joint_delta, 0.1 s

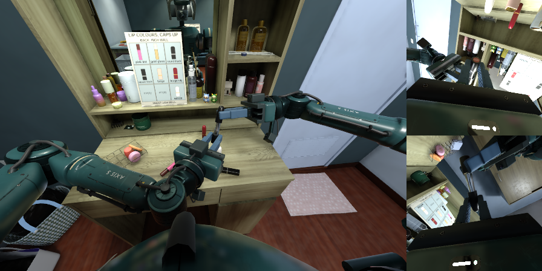R joints 80 65 -84 109 -8 47 113, 425 -100 1007, -2 100 -5, -93 1 38, 18. L joints 75 20 -98 135 -14 -83 89, 395 -76 947, 83 -55 -9, 55 83 -2, 18. Torso joints 274. Base. Head -7 41. Camera 113 -10 1210, 75 -9 -66, -12 -99 0

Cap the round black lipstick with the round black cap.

R499500499498498503500482 L500500501499499499501482 B500500500
